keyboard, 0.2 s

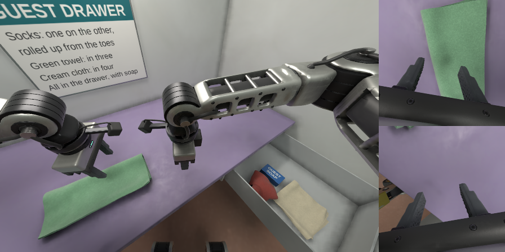R -17 331 224, -1 99 17, -11 -17 98, 60. L -246 330 198, -1 98 17, 10 17 -98, 60. Base. Head 0 43. Camera 1249, 0 68 73, 100 0 0

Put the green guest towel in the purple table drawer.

B 0 0 6.9
